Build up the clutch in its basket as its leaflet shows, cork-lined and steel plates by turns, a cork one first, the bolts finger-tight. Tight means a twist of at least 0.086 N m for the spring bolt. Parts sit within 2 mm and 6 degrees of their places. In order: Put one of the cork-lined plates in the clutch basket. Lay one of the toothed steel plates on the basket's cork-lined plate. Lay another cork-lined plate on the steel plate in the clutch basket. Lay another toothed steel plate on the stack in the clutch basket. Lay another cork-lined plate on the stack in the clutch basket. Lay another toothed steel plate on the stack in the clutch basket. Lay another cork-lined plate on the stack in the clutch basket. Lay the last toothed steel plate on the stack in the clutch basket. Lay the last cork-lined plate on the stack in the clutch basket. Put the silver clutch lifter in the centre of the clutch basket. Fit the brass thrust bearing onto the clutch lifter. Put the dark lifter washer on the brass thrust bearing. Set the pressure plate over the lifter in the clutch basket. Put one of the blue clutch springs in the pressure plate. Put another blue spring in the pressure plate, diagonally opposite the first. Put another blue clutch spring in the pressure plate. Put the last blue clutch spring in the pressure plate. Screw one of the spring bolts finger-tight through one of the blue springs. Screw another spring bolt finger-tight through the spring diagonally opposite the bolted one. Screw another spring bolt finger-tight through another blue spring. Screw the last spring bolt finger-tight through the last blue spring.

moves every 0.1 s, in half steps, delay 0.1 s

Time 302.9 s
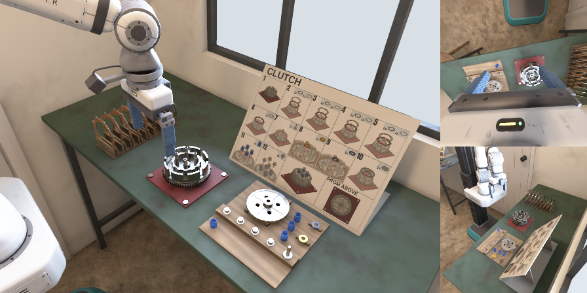C538 R468604387501600500435501576110e383514362

hold
R500496500
R500486500e500486500
R500472500e500472500
R500460500e500460500
R500450500e498458499
R500446500e496456498
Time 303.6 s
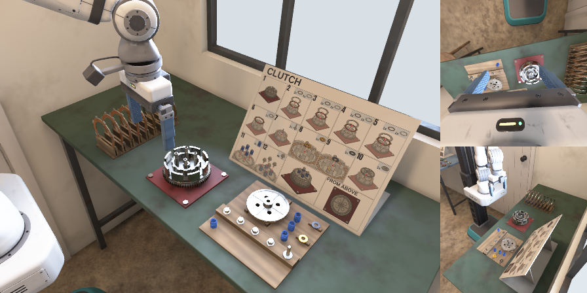C538 R468599387501600500435501576110e383510362

R500450500e498456499
R500456500e500456500
R500456500e500456500
R500456500e500456500
R500456500e500456500
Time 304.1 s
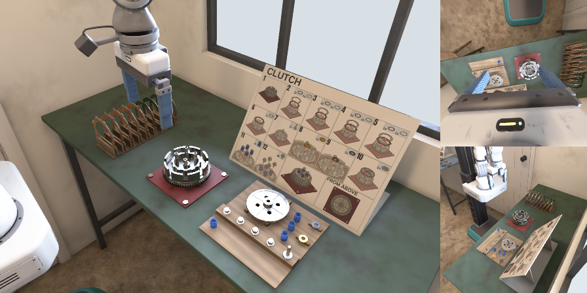C538 R468586387501600500435501576110e382498362

R500458500e500456500
R500458500e500456500
R500458500e500456500
R500456500e500456500
R500456500e500456500
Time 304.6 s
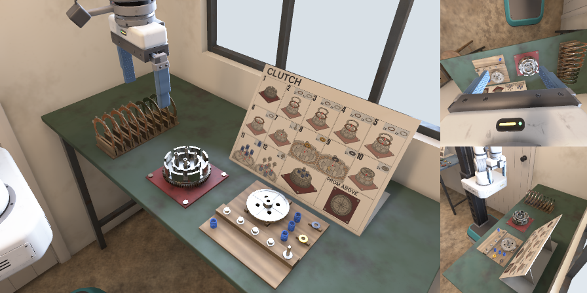C538 R468575387501600500435501576110e382487362

R500460500e502456501
R500468500e504456502
R500482500e504470502
hold
hold
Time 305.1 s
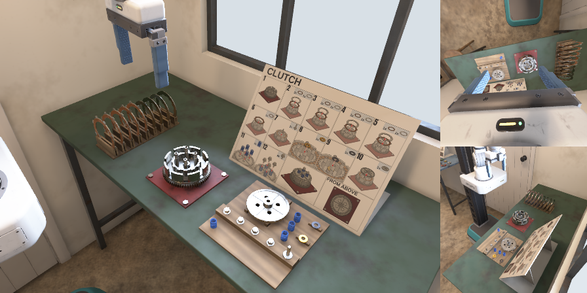C538 R468566387501600500435501576110e383477362

hold
hold
hold
B502500495
B506500481
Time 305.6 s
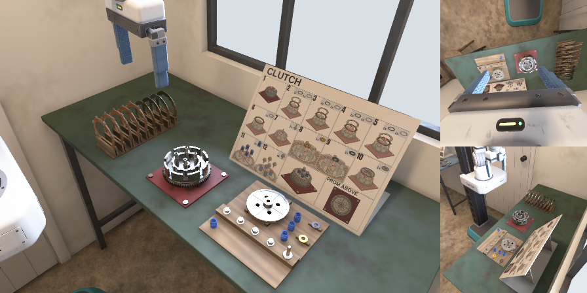C538 R468566387501600500435501576110e383477362

B511500464
R503500499 B513500453
B511500456
hold
hold
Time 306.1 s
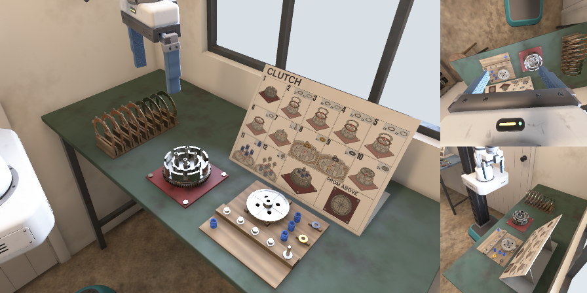C538 R474566382501600500441501581110e387477364

hold
R499500502
hold
hold
hold
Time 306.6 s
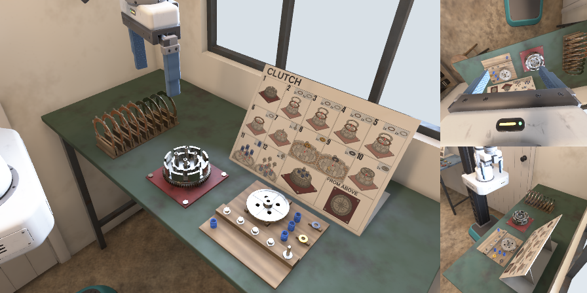C538 R474566381501600500442501582110e388477364

R494508513499506497460 B500500500
R488518532499512497460
R478534560496524494460
R469546580494532493460
R462554595493538490460
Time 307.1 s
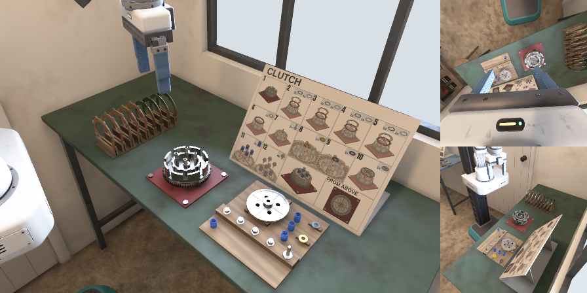C538 R471571389504600497453504588084e387477364

R460558598495542491460
R456558599496542489460
R450560596496542489460
R440558589497542488466
R432560583498542486500
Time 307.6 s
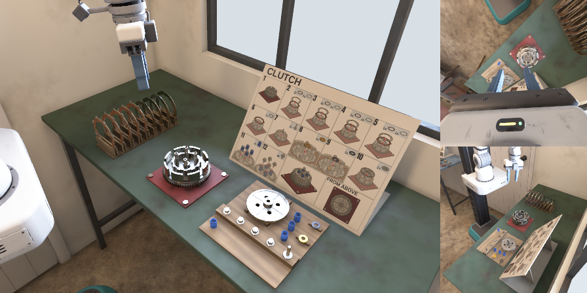C538 R460586414511599490487511599039e392477370

R426558581498542486500
R425558580499542487500
R425558578500540485500
R423560575500540485500
R417558572500538485500
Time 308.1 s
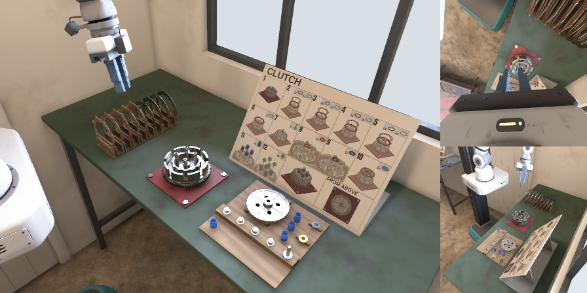C538 R443599432518597484521512597018e395480384

R415556572501538483500
R414558571501538483500
R413564568503538484500
R416582565503536484500
R424596558502532486500
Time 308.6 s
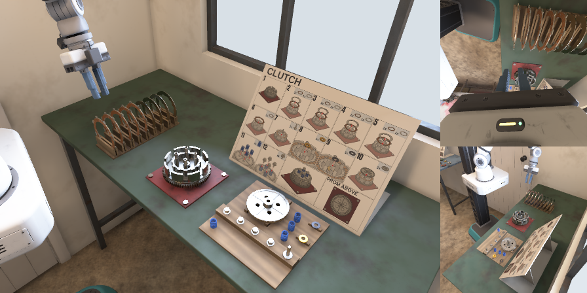C538 R422615451525594477554506584018e392487407

R442590542502524490500
R464566526502516495500
R486534511
R497512503
R499502502
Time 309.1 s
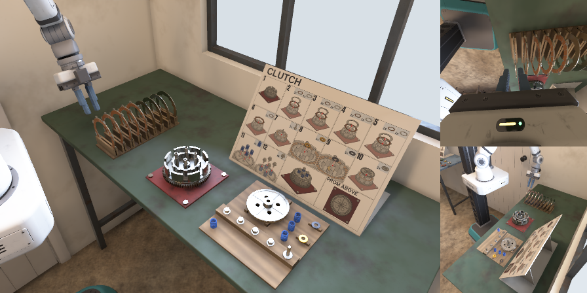C538 R409633460528592473569500573018e387500427

R500500500500500500500
hold
hold
R503508499
R505516498
R508530497
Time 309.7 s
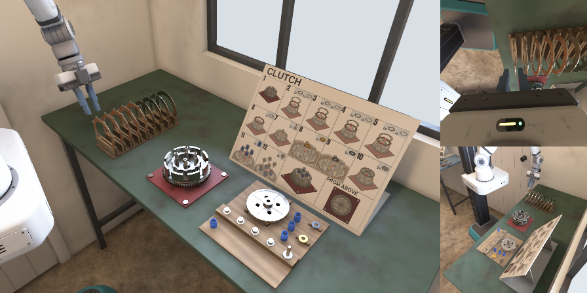C538 R409634460528592473569500573018e388500428

R511538496502500501500
R511536496
R508524497
R503510499
R500504500
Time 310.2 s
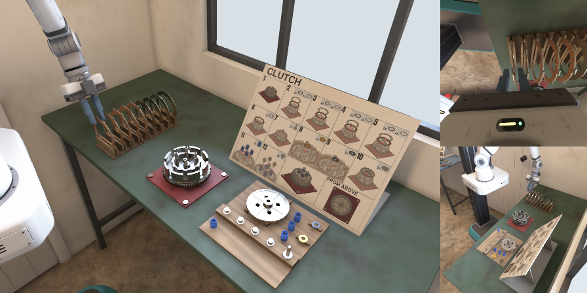C538 R411642459528592473569500573018e390505432

R500500500
R500500500500500500481
hold
hold
hold
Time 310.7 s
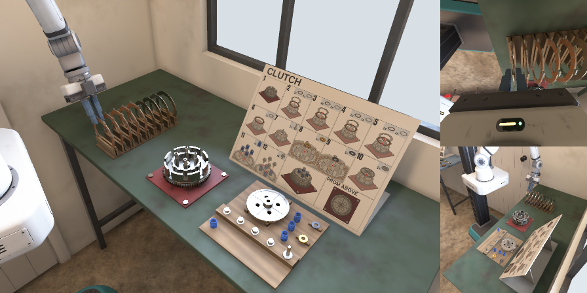C538 R411642459528592474569500573010e390505433

hold
hold
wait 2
R500480500
R501456498
R507430494
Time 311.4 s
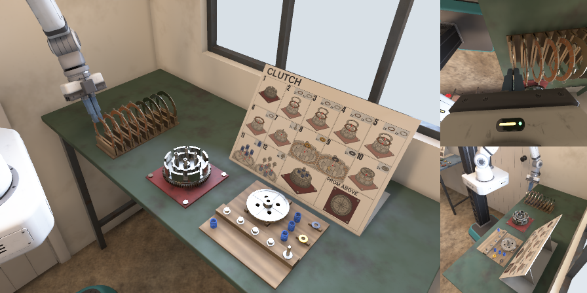C538 R411640459528592473569500573002e390504432

R518418484500498500500
R541426462498496499500
R565440439496490500500
R579456432486474502500
R578468438475456502500
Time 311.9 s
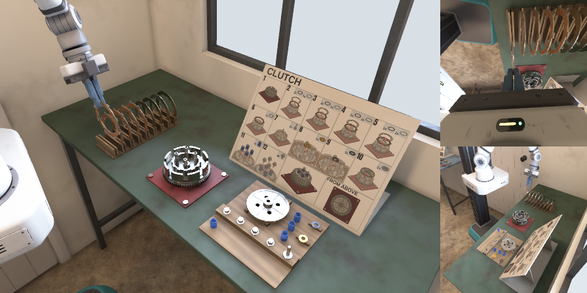C538 R421622450529592474565501576002e392492416

R561484457466442502500
R542496475462434503500
R531504485461430504500
R526506490461428504500
R525506487461428504500
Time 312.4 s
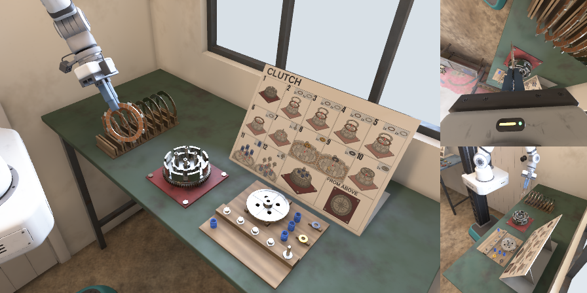C538 R434620442543584466517529594002e396491414

R524506486462428503500
R524506485463430503500
R524506485463430505500
R527506484463430505500
R528504482461430504500
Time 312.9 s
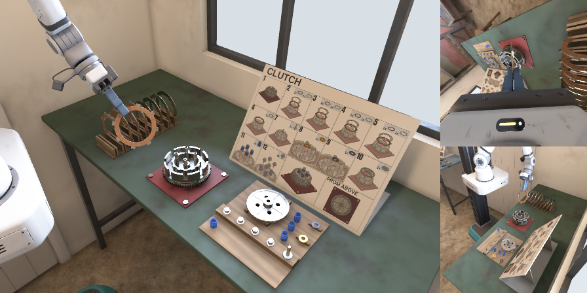C538 R440622438560575472460558571002e395493417

R531506479461430500500
R539512476459430493500
R559526467461436474500
R575540464466444454500
R583548467478460442500
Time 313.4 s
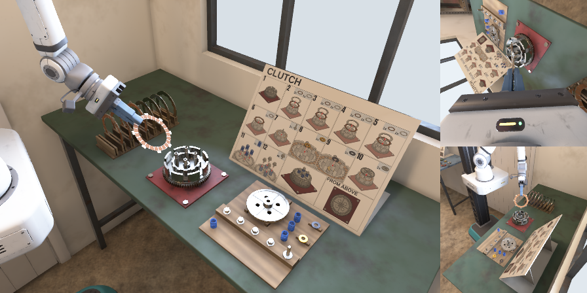C538 R450625432576564486439577520002e399496421

R578550472489472440500
R564544474497482448500
R548532480500486461500
R529518489501492474500
hold
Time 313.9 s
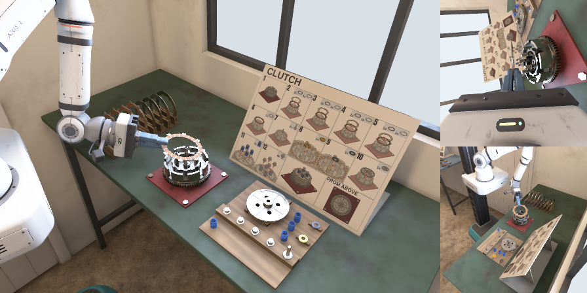C538 R468637425598522503478598499002e419531444

hold
hold
R500500500
R502504501
R501510503
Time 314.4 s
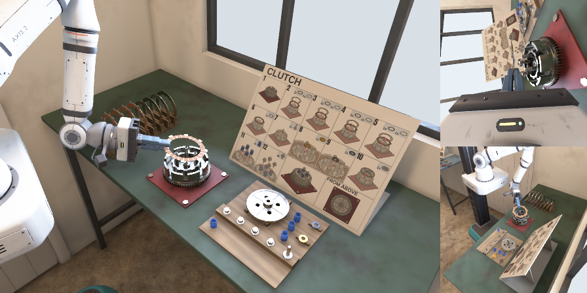C538 R469637425598519503481598499002e422536446

R500520504
R499528506503498499500
R499532506
R502532505
R501530503
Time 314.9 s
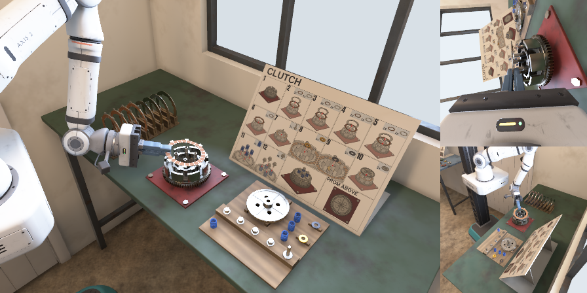C538 R469643426598518504482598500002e422543448

R500524500
R500516500
R500508500500500500510
R500504500500500500507
hold
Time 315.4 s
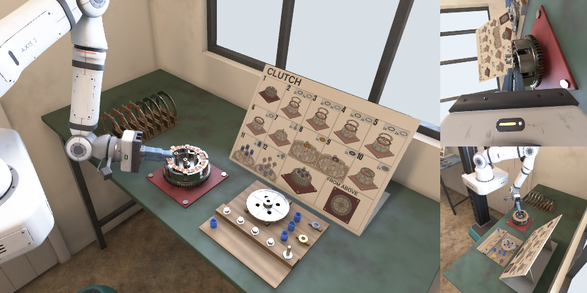C538 R469648426598518504482598500007e423548450

hold
R498504499
R494498499
R485496500
R474492499
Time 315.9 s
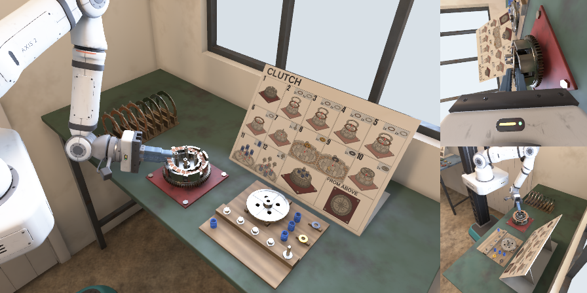C538 R469648426598518504482598500008e423549450

R468490499
R472492499
R479494497
R489496500
hold
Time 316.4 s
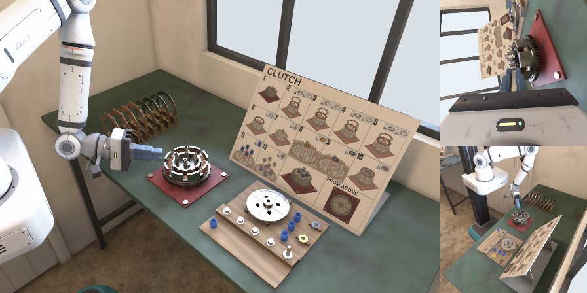C538 R462646426598519504481598500008e415548453

hold
hold
R500488500500504509500
R498474499502508521510
R497456503508516536500
R492446507513526545500
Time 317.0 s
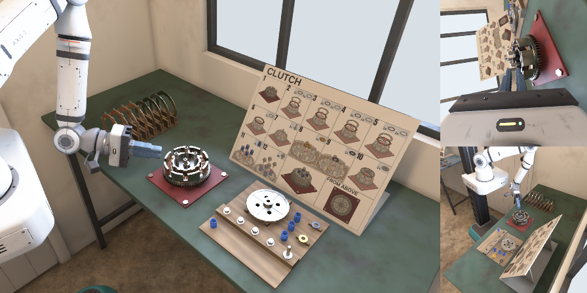C538 R462644426597525502475597501011e414540451

R488444523523538546500
R480452539534552537500
R479468556542560528500
R479482563543564517500
R479490561542564510500
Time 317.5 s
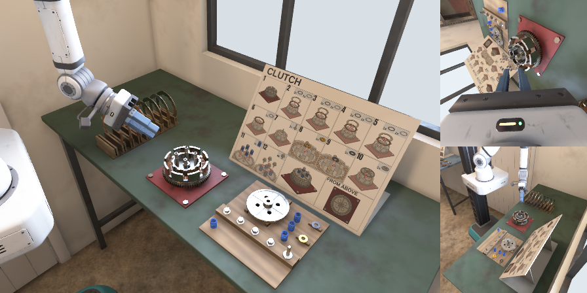C538 R458631433580557481451580536018e406506430

R479492561541566507500
R479490561541566507500
R479490563542564510500
R477490562542564508500
R476490564541566507500
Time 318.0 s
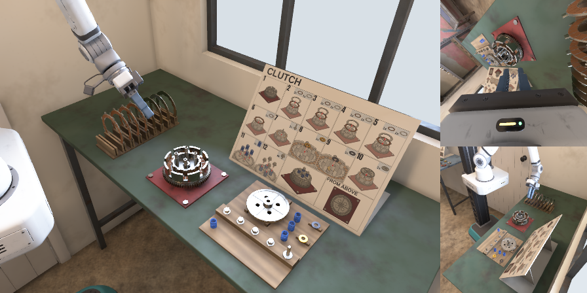C538 R453629449558573465481554582018e404504428

R477492566540566509500
R479492567540564509500
R478492569541564507500
R474494572541564507500
R467506579541562507500
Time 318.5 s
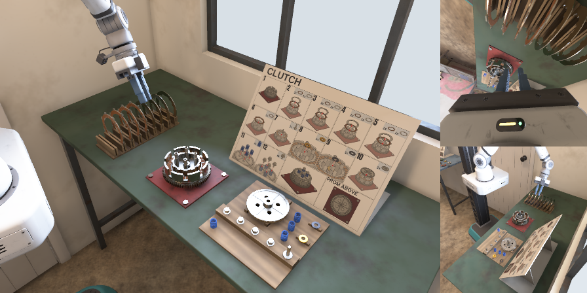C538 R448627464535588467525525593018e406504428

R457524586536556507500
R457534577528544506500
R464534556518528504500
R478522530510514502500
hold
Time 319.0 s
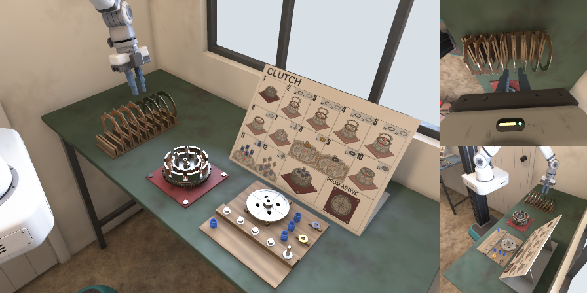C538 R438631485517597483567501574018e406509432

R497502501
hold
hold
R501506498
R503512499
R504526495501500498500
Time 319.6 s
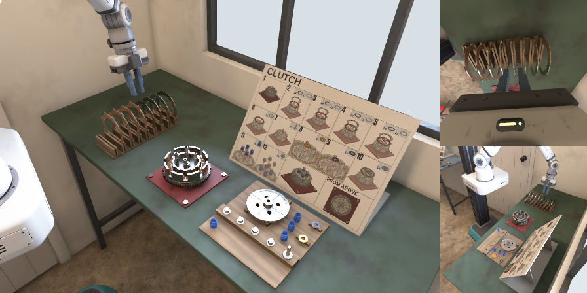C538 R437633486516598485569500573018e406509433

R508540493
R507542490
R507532494
R503518497
hold
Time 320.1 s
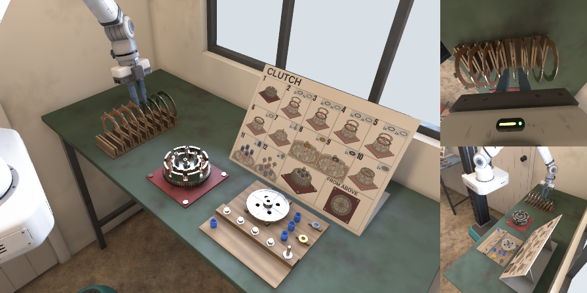C538 R438641485517597485569499573018e408514436

hold
R500498500500498500482
hold
R500500500500500500500
hold
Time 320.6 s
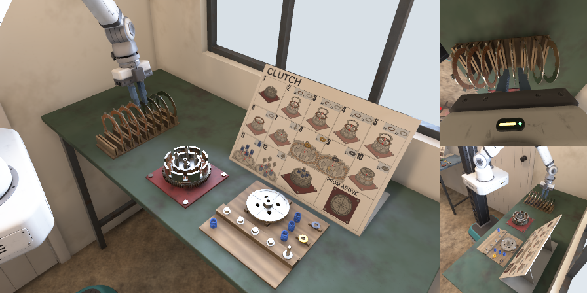C538 R439642485517597485568499573017e408514437

hold
hold
hold
hold
R500482500
R500460500
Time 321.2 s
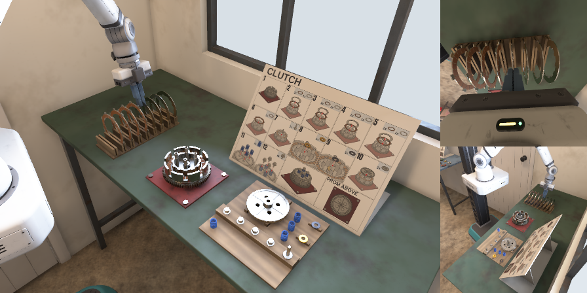C538 R439642485517597485568499573001e408514437

R504434495
R512422488
R534426469498498499500
R553440449496494500500
R566454431491480500500
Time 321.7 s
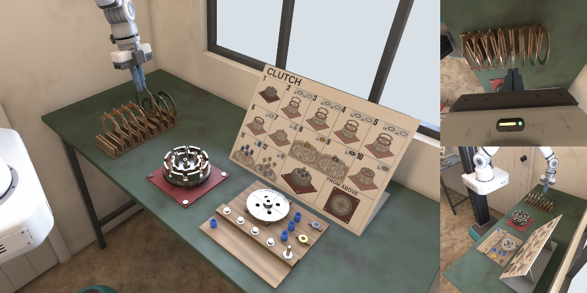C538 R443626481517597485568499574001e407505429

R566462426483466499500
R548476436475450497500
R528488453469438497500
R511498466466432498500
R503502473464432497500
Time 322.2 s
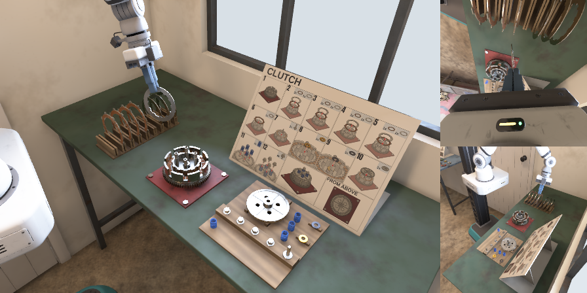C538 R455619465526593475535515593001e410500420

R500504471465432495500
R500506471467432496500
R500504470466432498500
R500504470466434498500
R499504467466434498500
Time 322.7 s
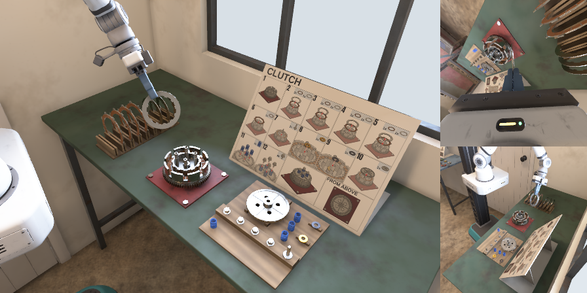C538 R456620458546584470479543588001e406499422

R500506465467432496500
R501504463467432496500
R501504463467432496500
R506508457465434491500
R515518447464436482500
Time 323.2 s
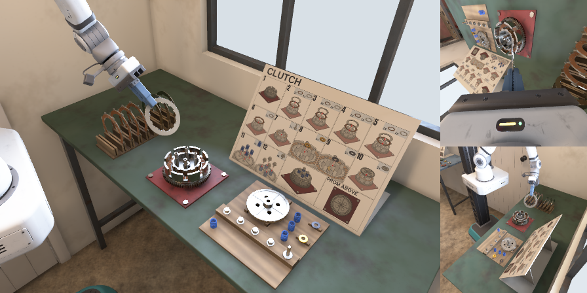C538 R456622449565574480439565545001e403497420

R528534432466442463500
R540548426471452448500
R544556430483464440500
R545556439492476439500
R535546452498484451500
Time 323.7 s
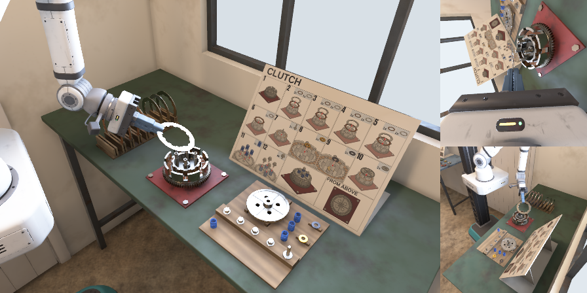C538 R464633432592540497460592503001e410512434

R524532467498490464500
R513514482500494480500
R506506492500498491500
hold
hold
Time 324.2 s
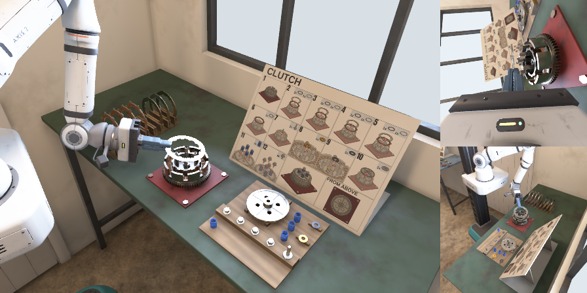C538 R469639426598519503481598500001e421537446

R500504500
R500512500
R500526500
R500534500
R500534500
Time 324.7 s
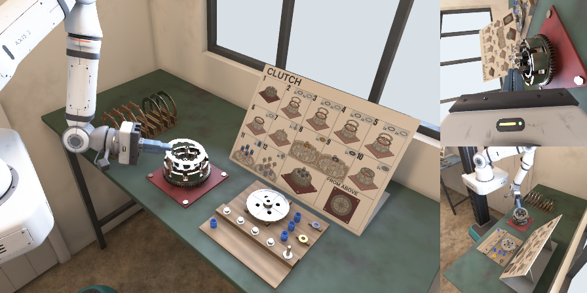C538 R469642426598519503481598500001e422541448

R500530500
R500522500500498500500
R500512500500498500510
R500506500500500500508
hold
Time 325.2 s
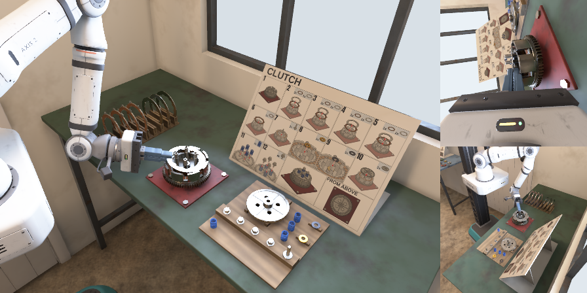C538 R469648426598519504481598500001e423548450

hold
hold
R494500499
R485496500
R474494499
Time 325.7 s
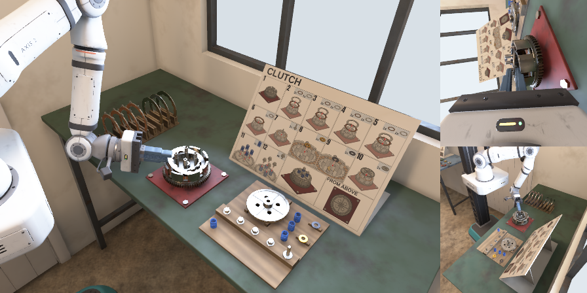C538 R469648426598518503482598500007e423549450

R465490500
R470490500
R478492499
hold
hold
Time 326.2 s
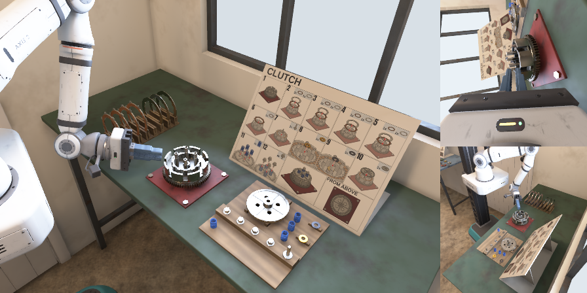C538 R462646426598519504481598500008e415547453

hold
R498490499500502509500
R496476498502506521510
R493454501509516535500
R485440504515528544500
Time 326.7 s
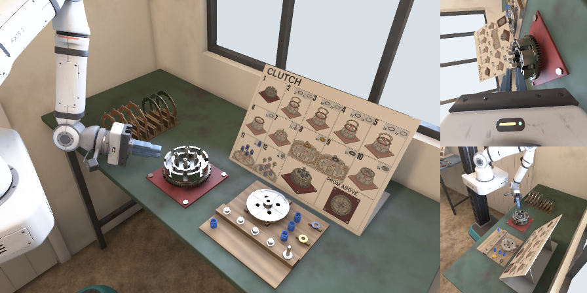C538 R462643426596528501472596501008e414540451

R471440516527540543500
R458452525537550534500
R453470536543558521500
R453482540544562509500
R452490538542562504500
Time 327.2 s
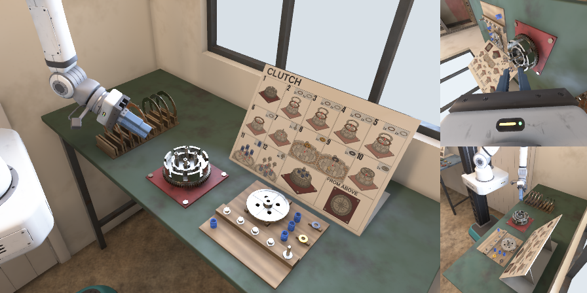C538 R453631432580557479455578543018e403506431

R452490538543562502500
R452490540543562502500
R452490540543562502500
R451492542543562502500
R451492542543562502500
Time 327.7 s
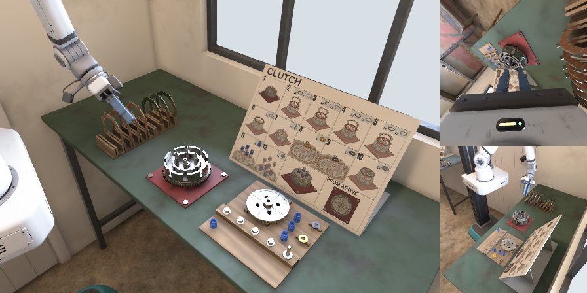C538 R441628442563569464490553584018e396502428

R450490543542562504500
R450490543542562504500
R450494548543562502500
R447498551543562502500
R439512558539558502500
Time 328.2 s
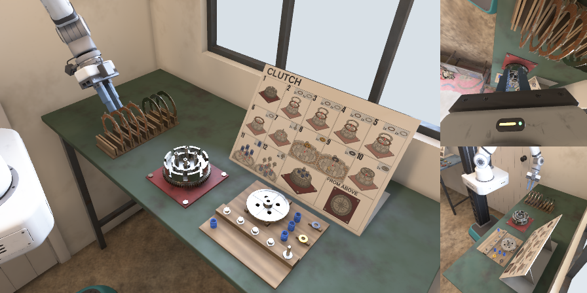C538 R428626453541584465540518590018e394499425

R433528566536552503500
R442536557525538503500
R458530540517522501500
R478518521508510501500
hold
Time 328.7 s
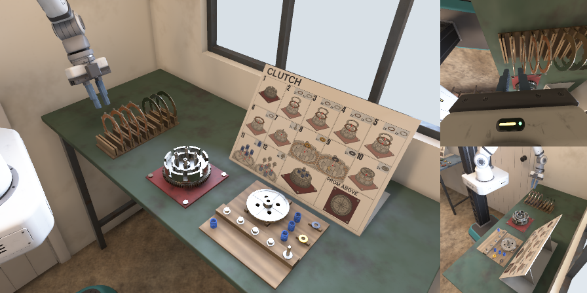C538 R414632467529592474568499573018e390502429

hold
hold
R502508496
R504518495
R510532491
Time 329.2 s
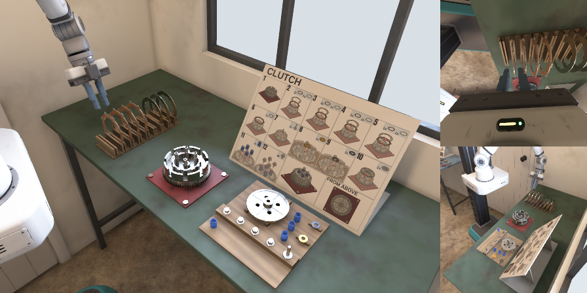C538 R414634467528592474569499573018e390502430

R514540489
R511536490
R506526492
hold
R501504498
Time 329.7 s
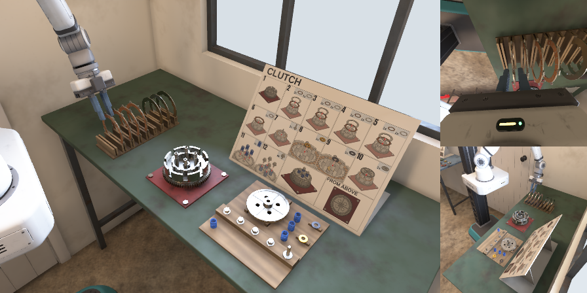C538 R416641465528592474569500573018e392507434

hold
R500500500502500501482
hold
hold
hold
hold
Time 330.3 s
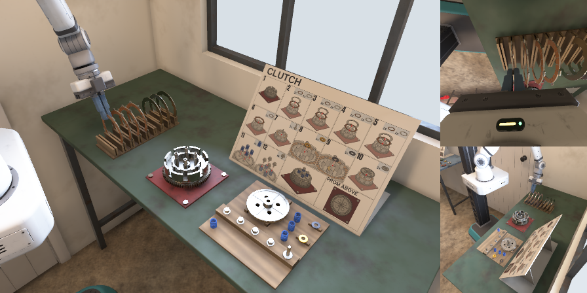C538 R416642465528593475569499573003e393507434

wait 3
R500480500
R501456498
R507430494
R518420484
R541426462496496500500
